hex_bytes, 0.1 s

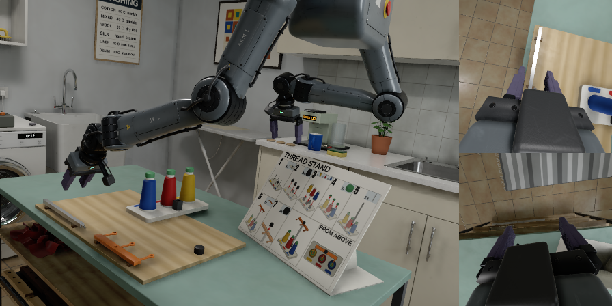R 238 201 1490, 19 96 23, 78 0 -63, 94. L -412 342 1099, -49 76 44, 66 0 75, 42. Base. Camera 1280, 2 19 98, 99 -10 0

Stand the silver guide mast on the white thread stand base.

80080080080080080000E81380482F7F07FF80E8D0800800800
